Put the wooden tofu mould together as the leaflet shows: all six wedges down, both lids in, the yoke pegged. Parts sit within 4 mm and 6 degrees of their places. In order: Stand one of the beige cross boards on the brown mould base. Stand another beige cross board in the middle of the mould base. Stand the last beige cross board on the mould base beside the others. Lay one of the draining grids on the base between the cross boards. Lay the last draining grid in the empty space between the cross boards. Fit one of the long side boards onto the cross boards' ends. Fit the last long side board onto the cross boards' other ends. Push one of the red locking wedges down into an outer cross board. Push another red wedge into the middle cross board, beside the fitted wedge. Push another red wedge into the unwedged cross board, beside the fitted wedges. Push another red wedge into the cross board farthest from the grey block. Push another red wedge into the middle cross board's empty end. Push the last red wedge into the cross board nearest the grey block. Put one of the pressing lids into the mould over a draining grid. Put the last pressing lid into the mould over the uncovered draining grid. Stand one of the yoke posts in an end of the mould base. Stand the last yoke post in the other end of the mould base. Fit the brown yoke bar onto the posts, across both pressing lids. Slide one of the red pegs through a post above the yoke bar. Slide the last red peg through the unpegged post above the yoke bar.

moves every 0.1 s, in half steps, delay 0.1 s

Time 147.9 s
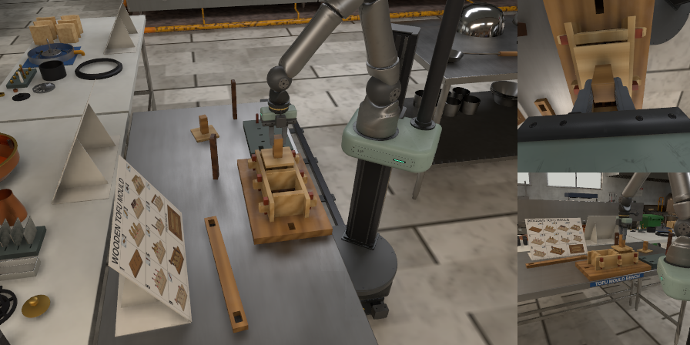C538 R513700540500600500599500516030e575579561

R500510500e489502501
R500510500e489502501
R500510500e493504500
R500510500
R500508500
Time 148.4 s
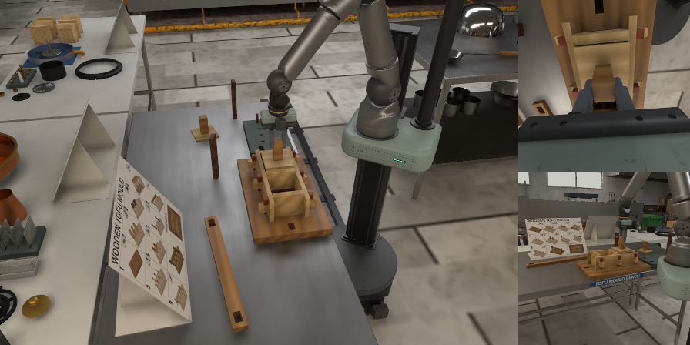C538 R513703540500600500599500516030e573579561

R498508499
R501510498
R500510500
R500510500
R500510500
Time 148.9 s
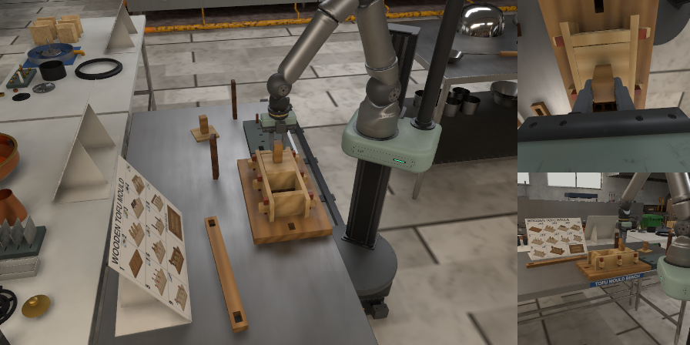C538 R513705540500600500599500516030e572580560

R500510500
R500508500
R500510500
R500510500
R500510500
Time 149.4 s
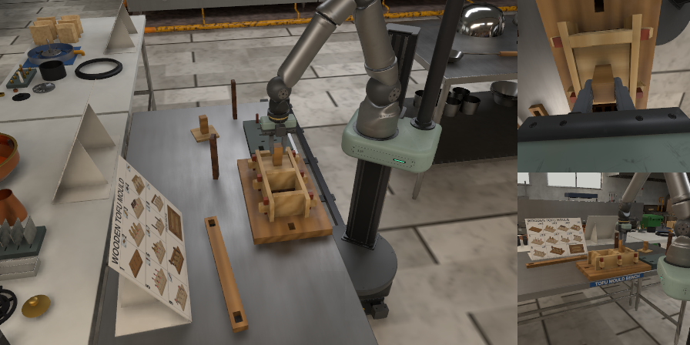C538 R513708540500600500599500516030e570581559

R500510500
R500510500
R500508500
R502508501
R502510501
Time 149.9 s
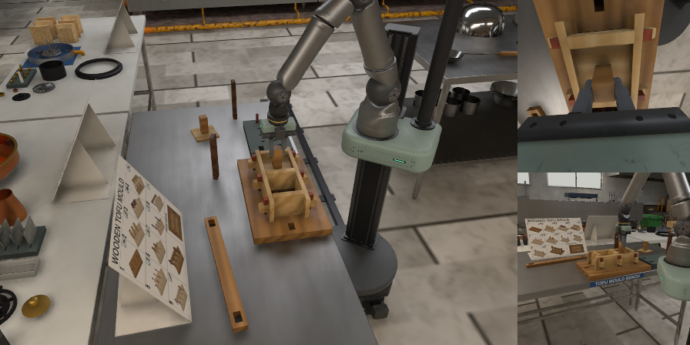C538 R513711540500600500599500516030e568582558

R500510500
R498510499
R500510500
R500510500
R500510500
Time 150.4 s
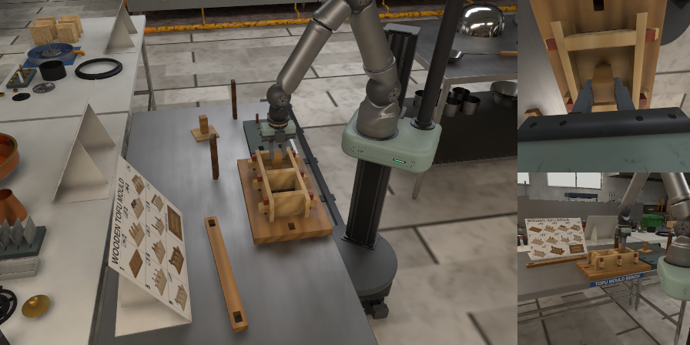C538 R513714540500600500599500516030e566583557

R500510500
R500508500
R500508500
R500510500
R500510500
